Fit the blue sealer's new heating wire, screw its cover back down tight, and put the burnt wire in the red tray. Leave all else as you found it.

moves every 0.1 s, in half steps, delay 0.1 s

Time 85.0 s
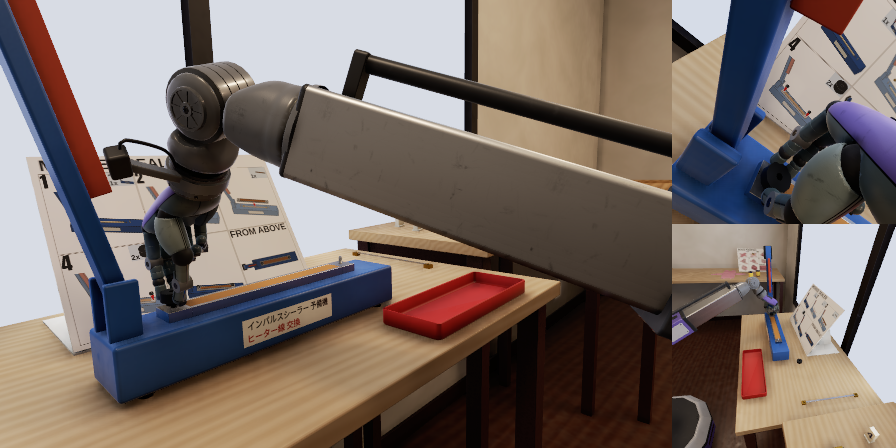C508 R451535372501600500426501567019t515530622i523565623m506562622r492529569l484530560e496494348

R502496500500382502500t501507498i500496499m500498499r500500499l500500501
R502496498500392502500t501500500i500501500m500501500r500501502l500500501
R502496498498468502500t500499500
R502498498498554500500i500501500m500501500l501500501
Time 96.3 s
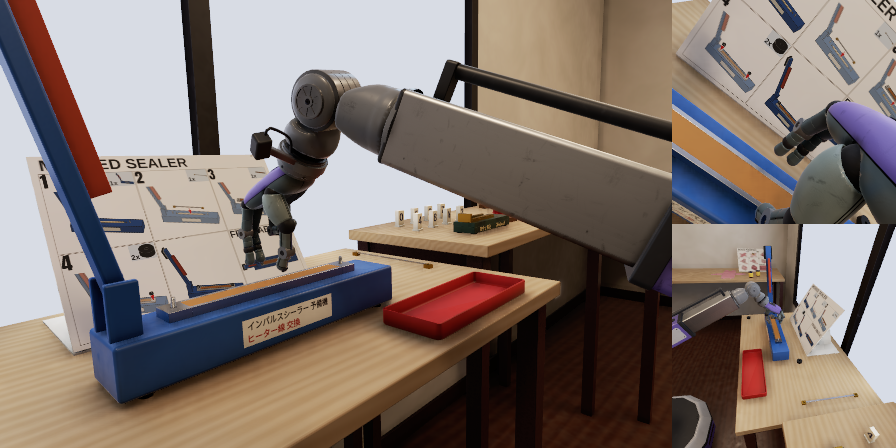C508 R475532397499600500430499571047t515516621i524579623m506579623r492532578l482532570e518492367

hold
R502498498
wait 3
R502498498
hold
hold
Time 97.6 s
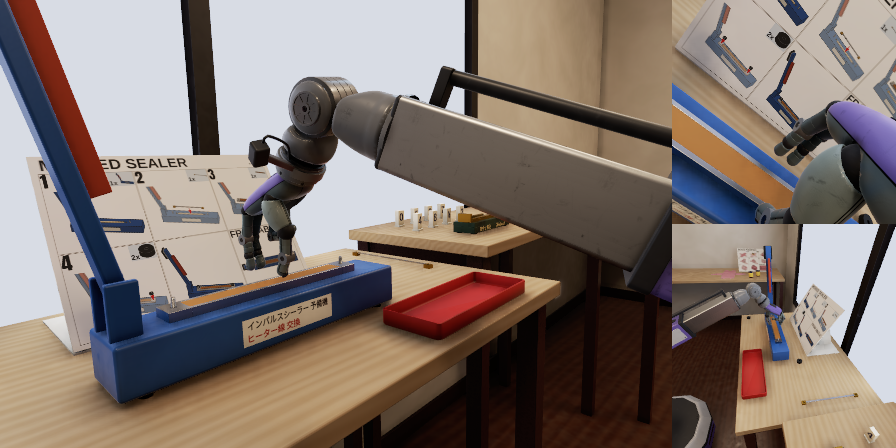C508 R475535397500600500430500571047t515516621i524579623m506579623r492532578l482532570e517494368

R502518498
hold
hold
Rt500501500i500498500m500498500
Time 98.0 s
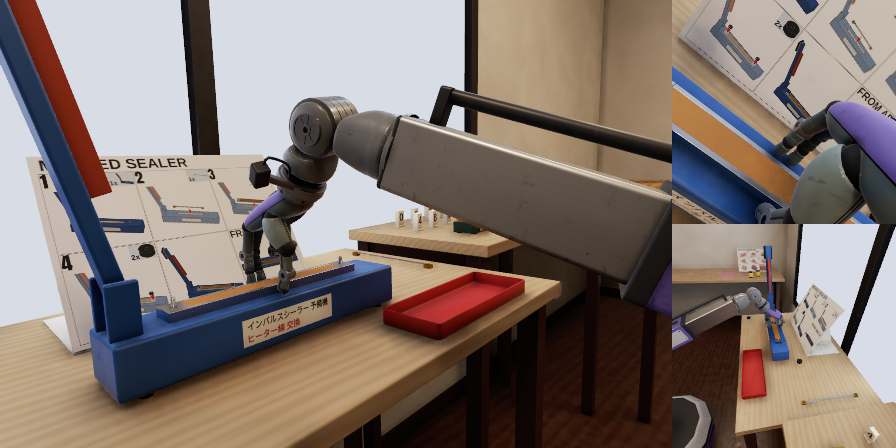C508 R475539397500600500430500571047t515517621i524579623m506579623r492532578l482532570e518498367

Rt500504500i500495500m500495500
Rt500508500i500492500m500492500
Rt500510500i500490500m500490500
Rt500510500i500491500m500495500
Rt500496500i500497500m500495500
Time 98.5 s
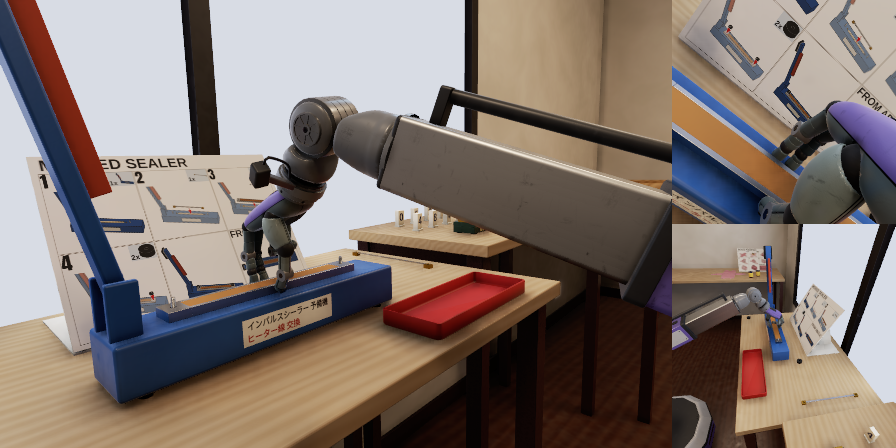C508 R475539397500600500430500571033t515522622i524571623m506571623r492532578l482532570e517498367

Rt501504499i499499500m500497499r500499499
Rt502512497i499496499m500494498r500499496l501500497
Rt502520494i499494498m500493497l502499496
Rr500499496
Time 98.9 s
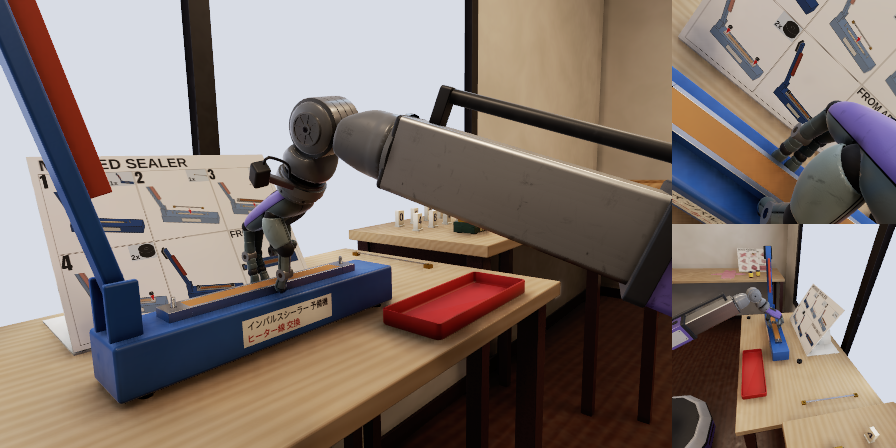C508 R475539397500600500430500571032t515522622i524570623m506569623r492531577l482532569e517498367

Rt502519495i499491499m500490497r500499496l502499496
Rr500499496l501499496
Ri499490499r500499496l501499496
Rr500499496l501499496
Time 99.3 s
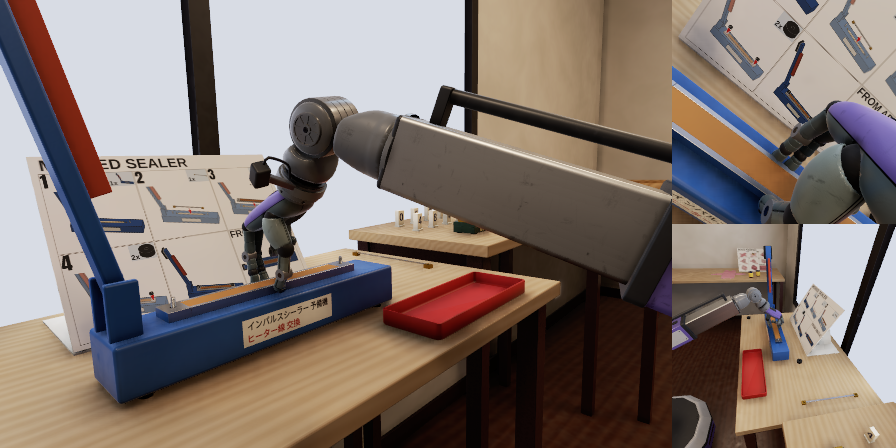C508 R475539397500600500430500571031t515524622i524570623m507570623r492530573l484530563e518498367

R504490501t501518495i499491498r500499496
R504482501
R502472500r500499496l500501499
R502466500
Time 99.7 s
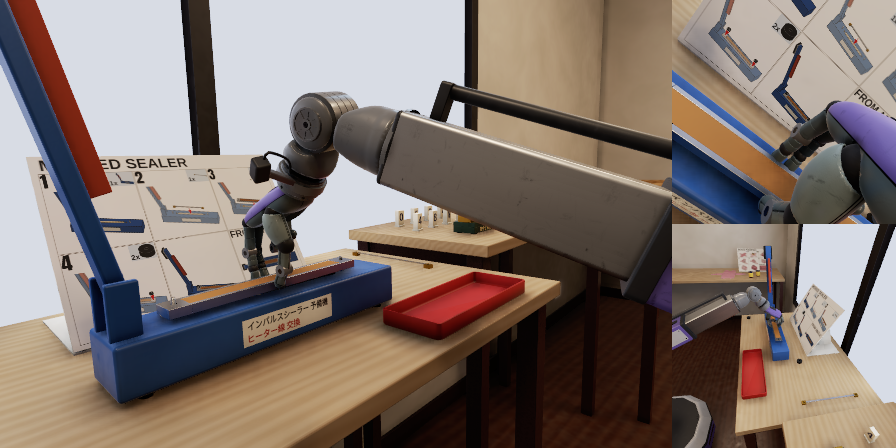C508 R475538397500600500430500571031t515523622i524569623m507569623r492529569l484529560e518497367

R502462500r500499496l500501499
R504466501
R502476500r500500497l500501499
hold
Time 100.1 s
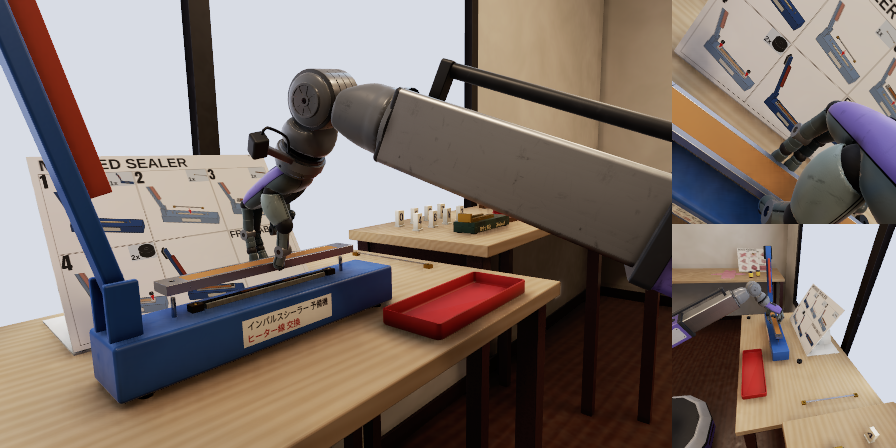C508 R475531397500600500430500571031t515523622i524569623m507569623r492528566l483530558e517491368

hold
hold
R516488489r500501498
R531482473500502500500
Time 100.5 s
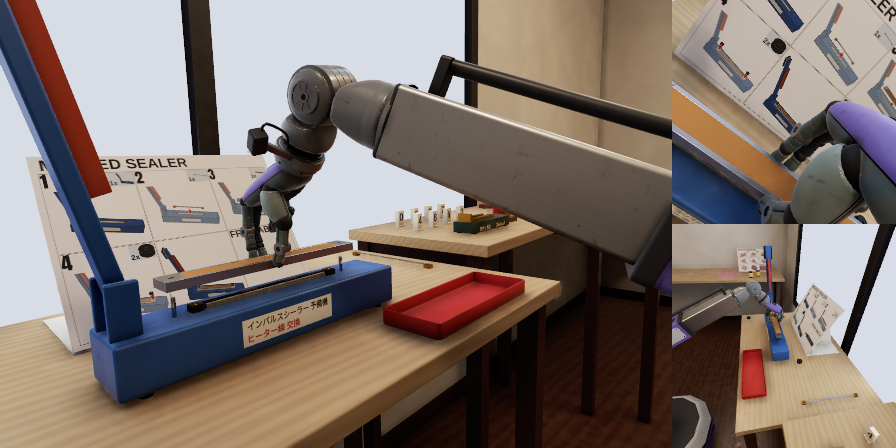C508 R475531397500600500430500571031t515523622i524569623m507569623r492528565l483531557e517490368

R550488450500504500500
R561502432500508500500
R566516418500510500500
R560528415500512500500
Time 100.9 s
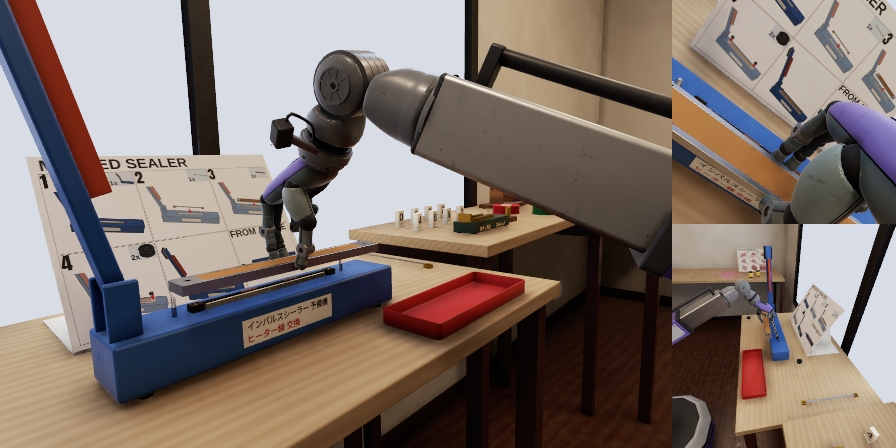C508 R485530385499600500433499574031t515523622i524569623m507569623r492529564l483531557e525490358

R544544414500512498500
R523556419498512498500
R494566434498510500500
R470570450498508500500
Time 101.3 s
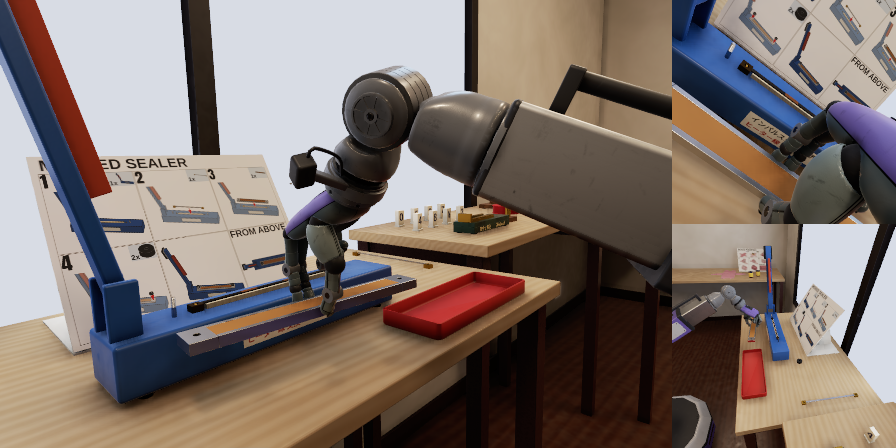C508 R492540368500600500440500580031t515523622i524569623m507569623r492529564l483531557e533499341

R459566470498506500500
R462556487500504500500t501514497i499494499m499492498
R478538496500502500500t500505499i500498500m500497499
R494522499t500499500i500501500m500501500r500500499
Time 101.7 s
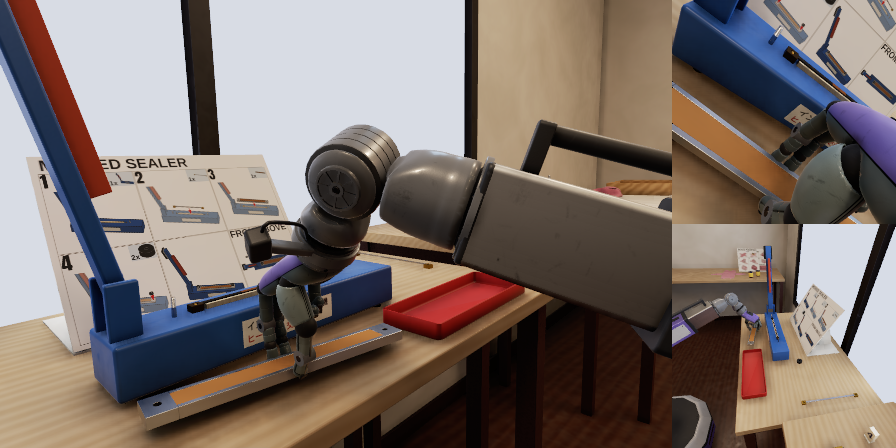C508 R484554363500600500443500582032t515523622i524569623m506569623r492529564l483531557e526510334

R502508500r500500499
Rt500499500i500501500m500501500r499500500
Ri500501500m500501500r499500500
Rt500497500i500503500m500503500r500500499
Rt500494500i500507500m500507500r500500503l500500504
Ri500507500m500507500r500501507
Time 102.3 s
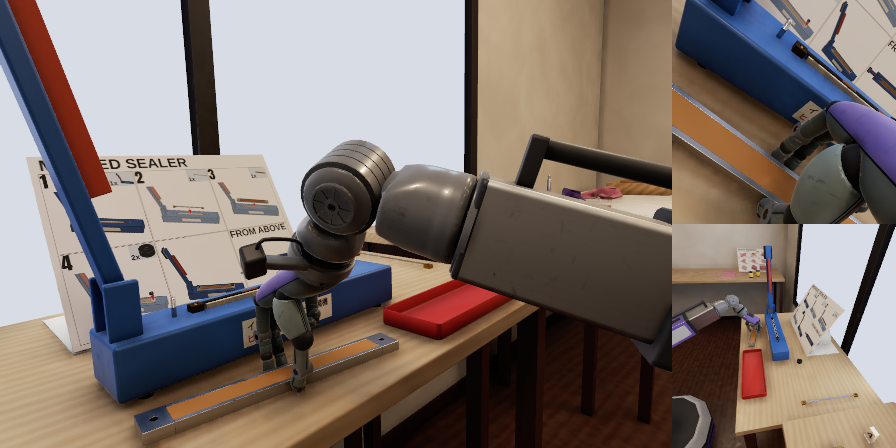C508 R484556363500600500443500582036t515521622i524572623m507572623r492529565l483531557e526513334

Rt500497500r499501506l500500509
Rl500500505
R502494500r500501503l500500506
R502480500r500501503l500500505
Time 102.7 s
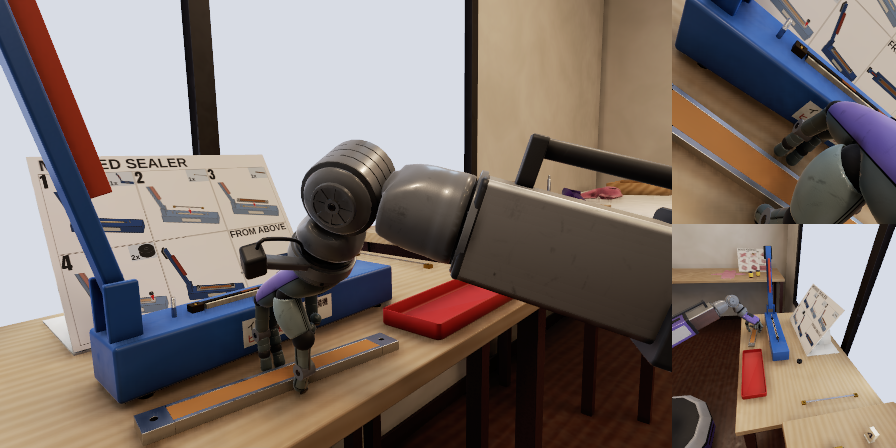C508 R484556363500600500443500582048t514516622i524578623m507579623r492530572l483531564e526513334

R502468500r500501503
R502464500r499501503
R502472500r499501503l500501502
R502484500
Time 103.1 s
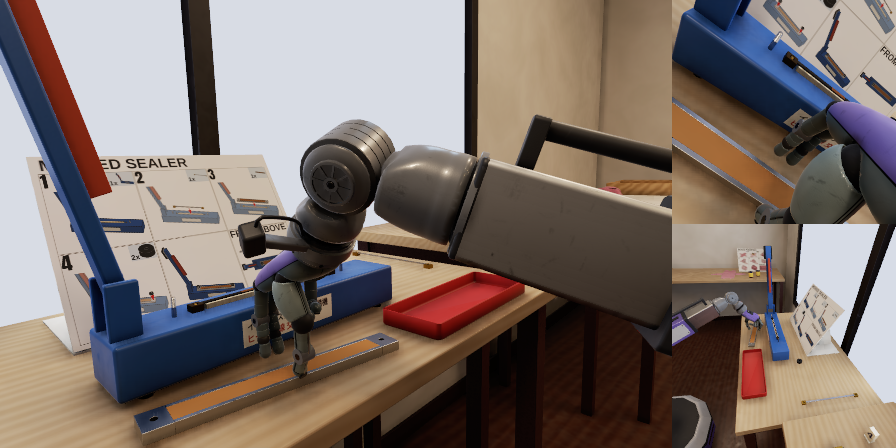C508 R484551363500600500443500582048t514516622i524578623m507579623r492531576l482531568e525509334

Rr500500501l500501502
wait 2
Ri500501500l500501501
Rt500496501i498506500m499493498
Rt501487501i496515498m498482493
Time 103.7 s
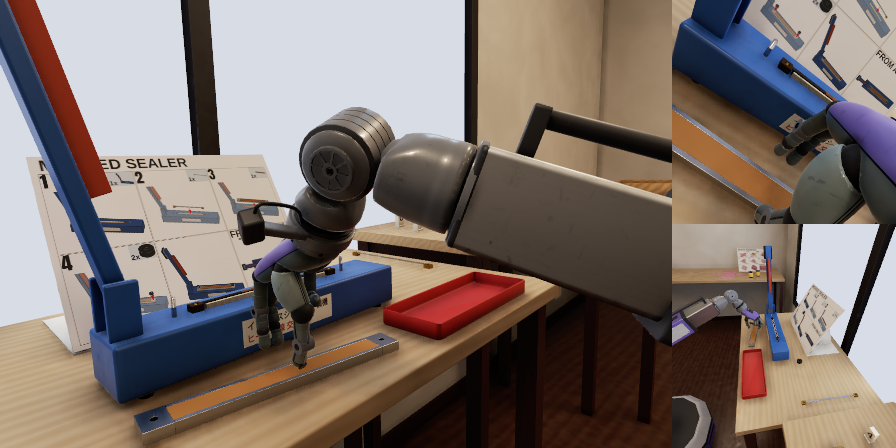C508 R484549363500600500443500582048t514516622i524579623m507579623r491531578l482532570e525507334

Rt501479501i495521497m499467477
Rt500479499i494519496m500465469
Rt500485499i495512497m502476472
Rm501489484
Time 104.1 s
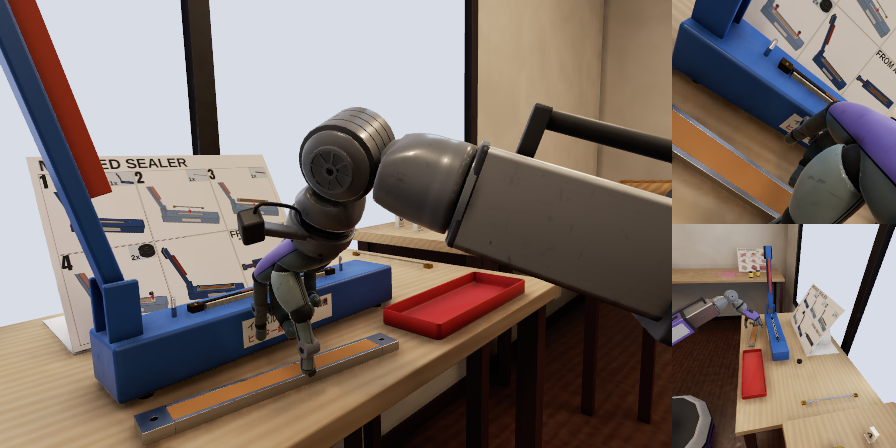C508 R484549363500600500443500582062t515495623i518601620m505543599r491531578l482532570e525507334

Rm500496493
Rm500499497
R502494502t500503500i500498501
R504484503503500505500t500507500i500494502
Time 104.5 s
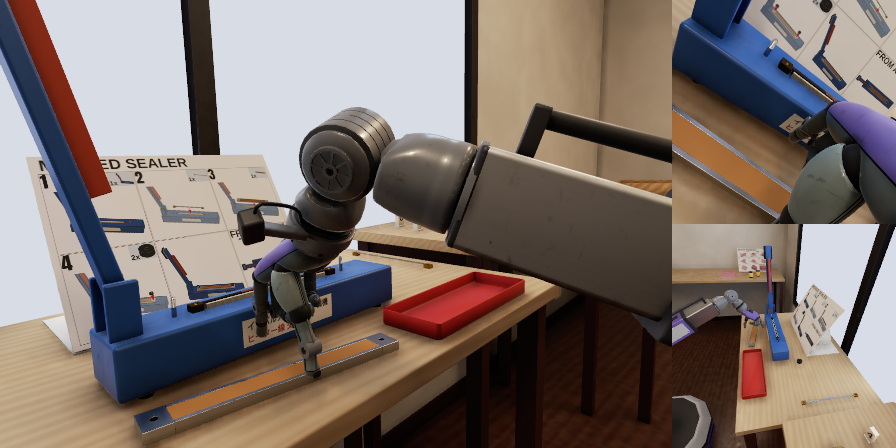C508 R484549363500600500443500582065t515490622i516603619m506536587r491531578l482532570e525507334

R504472509506500509500t500510500i500491503
R507466518508500512500t500510500i499490503
R511464530508498514500t500509499i499490499
R515464543509498516500t500510493i499490492
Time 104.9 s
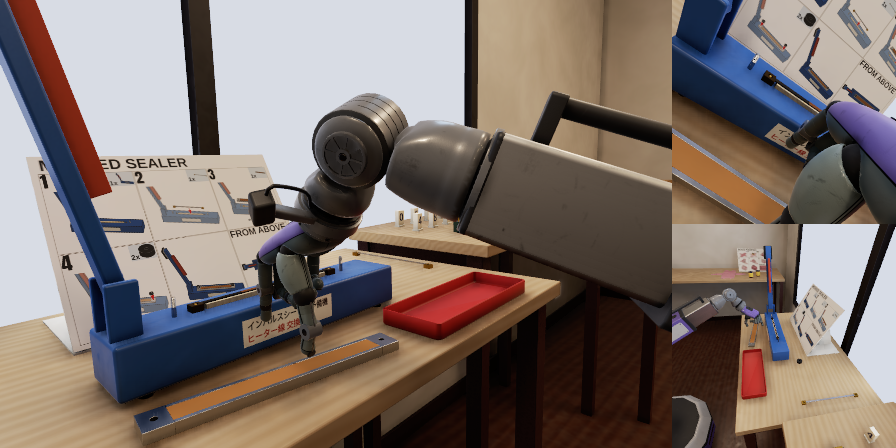C508 R484543365494600504443493582050t515500622i515593621m506537587r491531578l482532570e528505334

R515470552509496516500t500510488i500489487
R514476557510496514500t500509486i501490485
R516480560508496512500t501509489i502490490
R515482562507496507500t501509493i502490495
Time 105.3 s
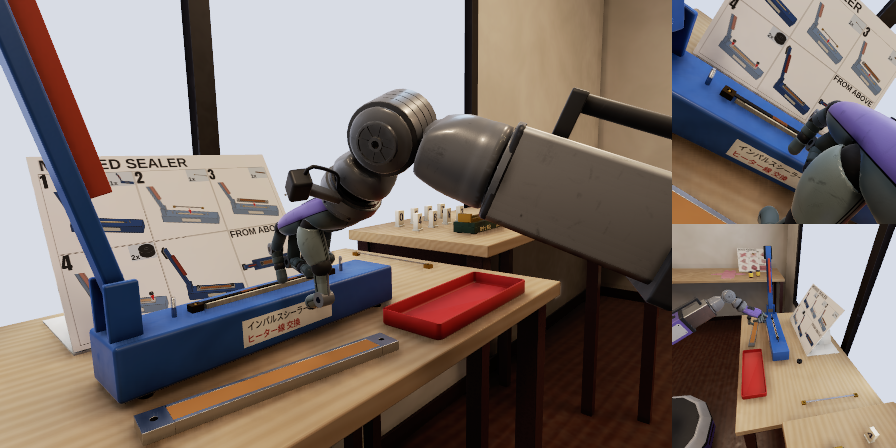C508 R486538377484598510442482579031t515513610i516580608m506537587r491531578l482532570e534503341

R515486564505496505500t501510496i501490499
R515488564504496503500t502510498i501495500
R515490564502496500500t501508499i501495500
R515492564499496496500t501503499i501496499
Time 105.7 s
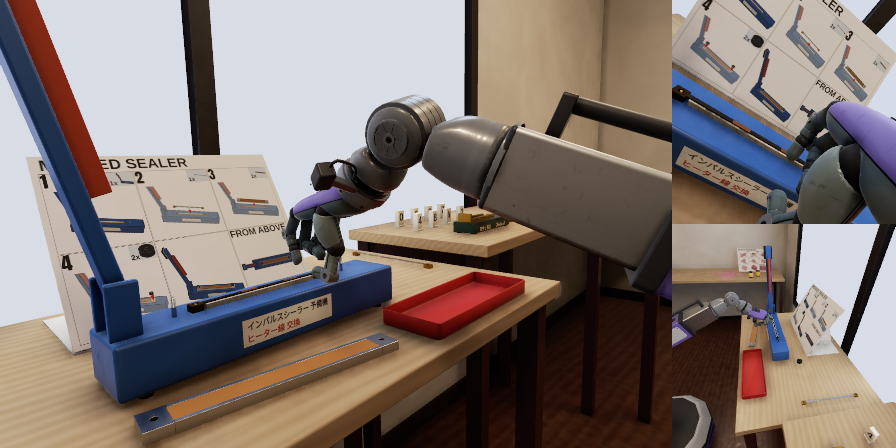C508 R489535390480597513440478577014t517524605i517570606m506537587r491531578l482532570e538502351

R513494563497496493500
R513494563496496491500t500501500
R513496563494498489500t500502500
R513500565490498486500t500500499i500498499r500500499l501500500
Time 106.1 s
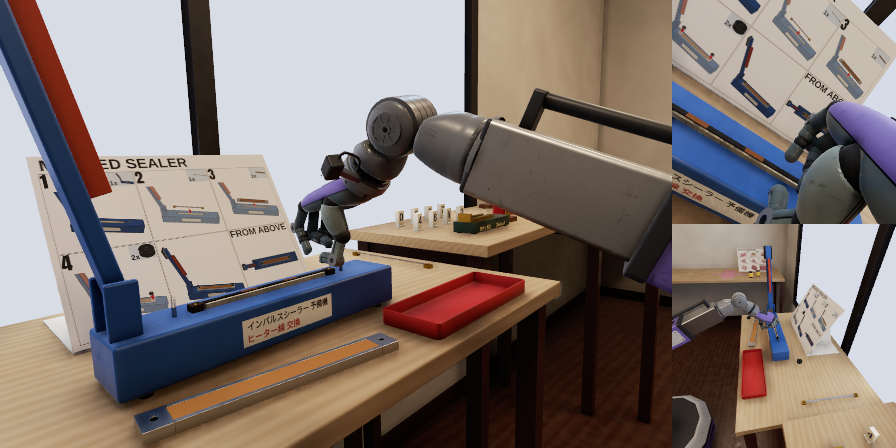C508 R492534403486599509437483576010t518527604i518567605m506537587r491531578l482532570e539500364

R511502561491498484500t500499499i499500500
R510504555493498484500t500500499i500499500
R508506544494498487500t500505499i500496499m500499498r500499498l501500499
R506510532494498491500t500509498i501492497m500498496r500499496l501499496
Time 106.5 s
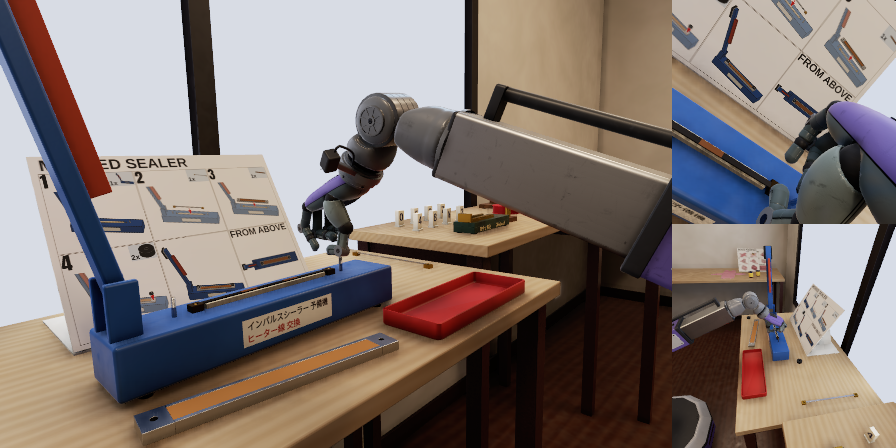C508 R494535415496600503434495575009t518527603i518566605m506537587r491532578l482532570e535496379

R505508517495500495500t500501501i500501501m500500501r500499500l500500501
R505504507m500501502r500500501
Rl500501502
Rl500501502
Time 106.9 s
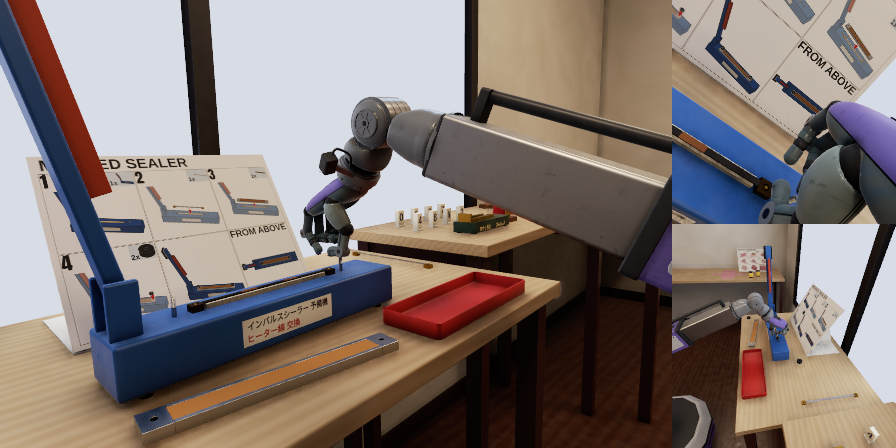C508 R495537418500600500434500575005t518531604i518565605m506536587r491531578l482532570e534496385

hold
R502502498
R507516495
R509530494
R507534495500500498500
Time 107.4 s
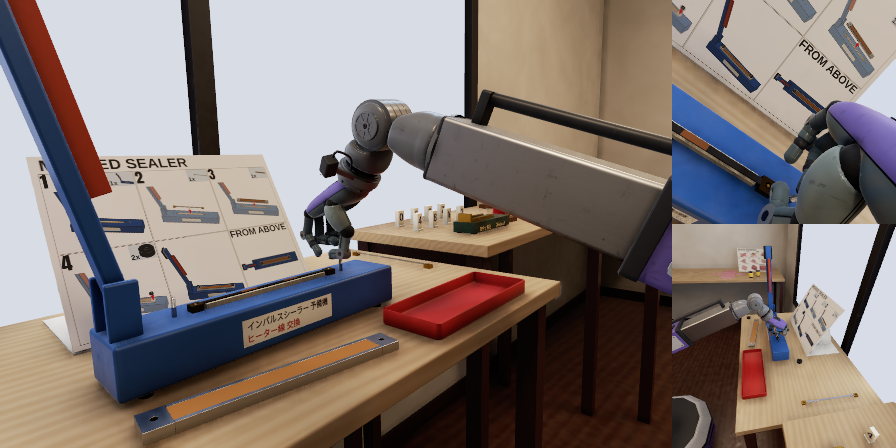C508 R495539418500600500434500575007t518529604i518566605m506537587r491531579l482532571e534498384

R505526497
R502512498
hold
hold
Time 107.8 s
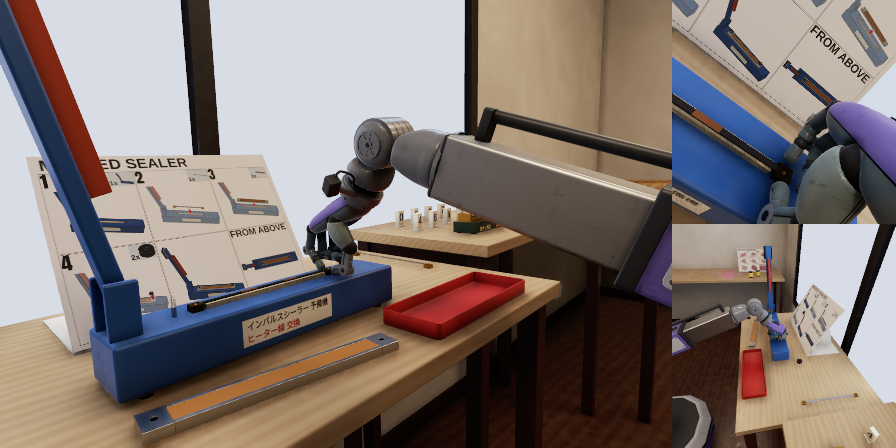C508 R496544417501600500434500575007t518529604i518566605m506537587r491531579l482532571e535502383

Rt500503500i500497500
Rt500505500i500495500
hold
Ri501495499
Rt500497500i501495499
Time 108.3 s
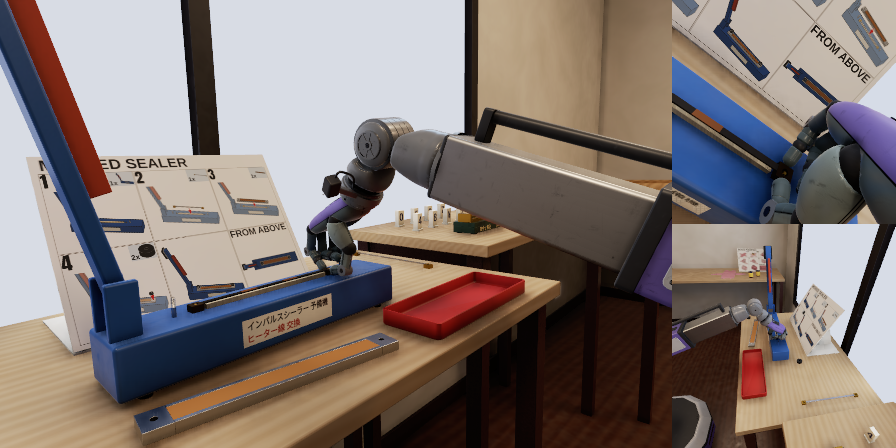C508 R496544417501600500434500575001t518533604i518561604m506537587r491531579l482532571e535502383

R502500500i501495499
Rt500500499i500499499m500500499r500500499l501500500
Rt500504498i500498498m500498496r500499496l501499497
R502496500l502499496
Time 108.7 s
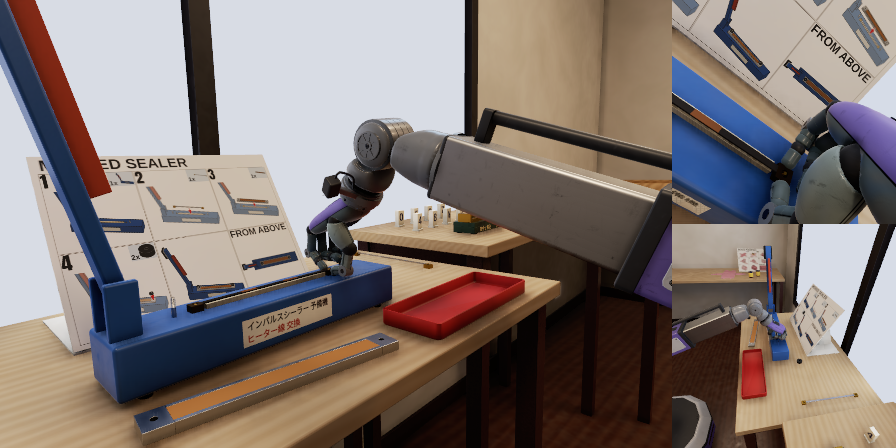C508 R496544417501600500434500575001t518531604i519558604m506537587r491531578l482532570e535502383

R502486500t500504499i500496499m500498496r500499496
R505478497i501496498m500498496r500499496l502499496
R507476493500504502500m500498496r500499496l501499496
R513480486500508500500i501496498m500499496r500499496
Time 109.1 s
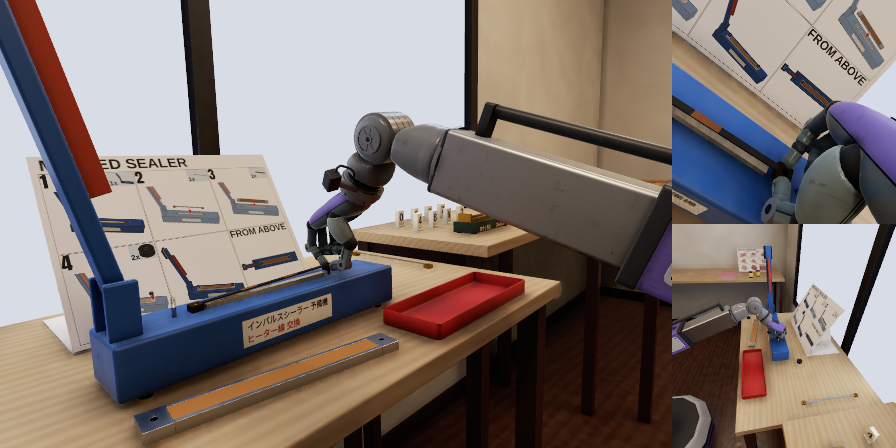C508 R496542417500600500434500575000t518534604i519559604m506534582r492530574l483531565e535501383

R520488479500514500500m500499496r500499496l501500497
R525500476500516500500m500499496r500499496l501500497
R522512478500514500500m500499496r500499496
R515516482500510500500t500501499i500497499m500500498r500500498
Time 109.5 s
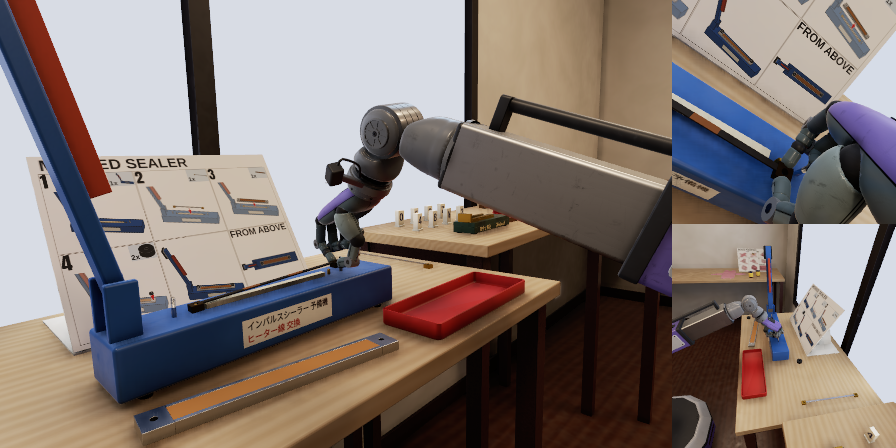C508 R500541413500600500442500581000t518534604i519559604m507533577r492529570l483530561e537499378

R508516491t500501500i500499500m500501502r500500501l500500502
R504512499500502500500t500499500i500501500r500501502
R502506500
Rt500498500i500501500m500500501
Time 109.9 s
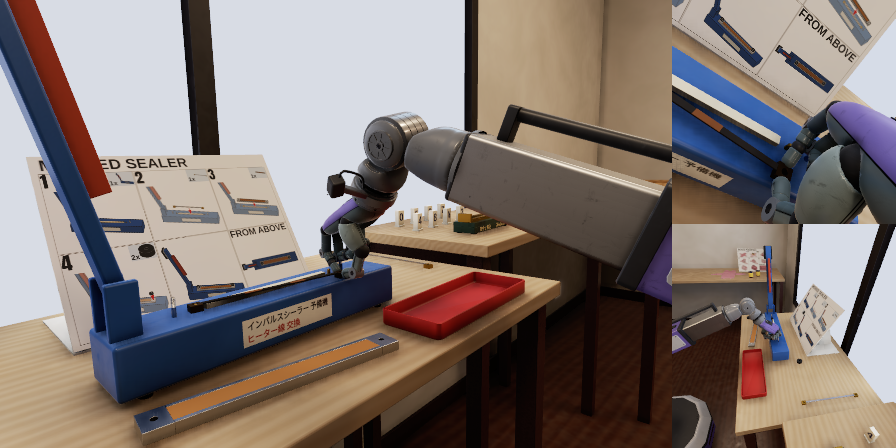C508 R501544411500600500445500583000t518534605i519560605m507533577r492529571l483530562e538502375

Ri500501500
Rt500496501i499503500
Rt500497499i500504500
Rt500498499
R502490500t500499499m500500501
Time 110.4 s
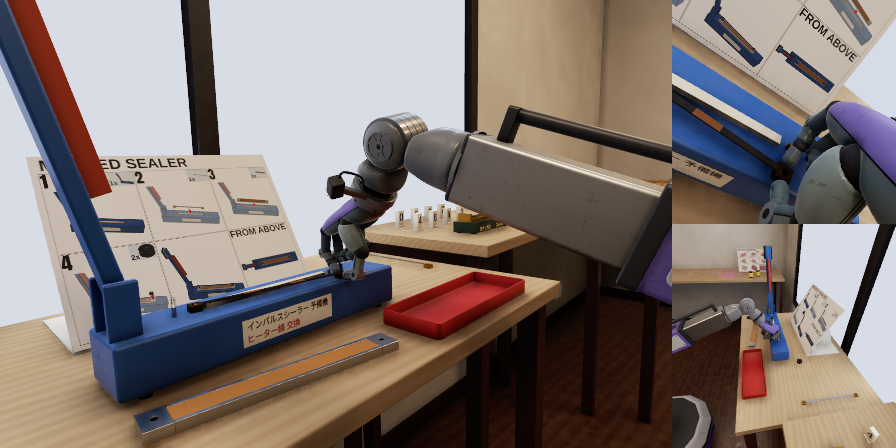C508 R501544411500600500445500583003t518530605i518563604m507533578r492529571l483530562e538503375

R502472500t500499500i499503501m500501504r500501503l500500503
R495460495501500504500m500503507l499501504
R477462482506500511500m500503507l499501505
R456472464513500519500m500501503r499501503l500501505
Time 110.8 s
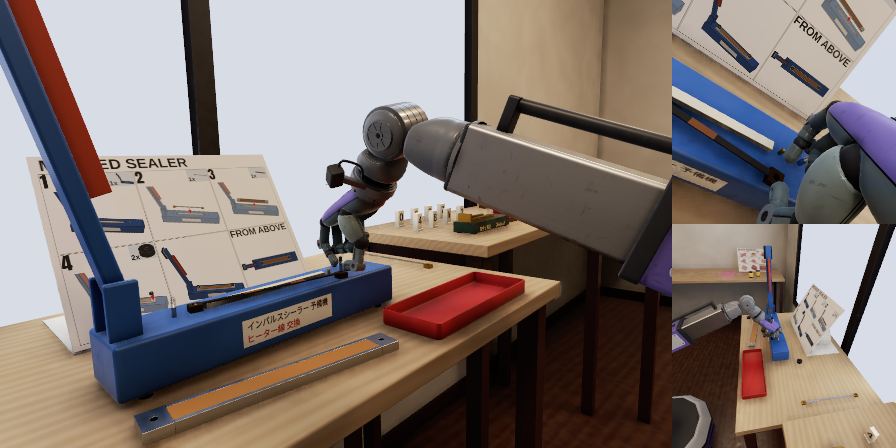C508 R500540411499600501445499583006t518529604i518566605m507534581r492530573l483530564e538499375

R435480445516500523500m500501503r499501503l500502505
R424486439514500523500r499501503l500501502
R416490436509500518500l500501502
R412492435
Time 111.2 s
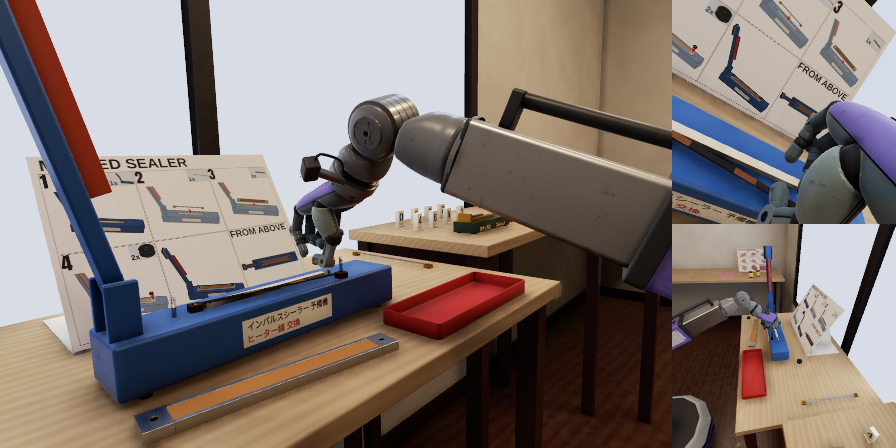C508 R487535401485598510446483583008t518529604i518567605m507536586r491531577l482532569e532500363

R412494437498500498500
R411498439492500488500
R411502441487498481500
R420506447486498477500
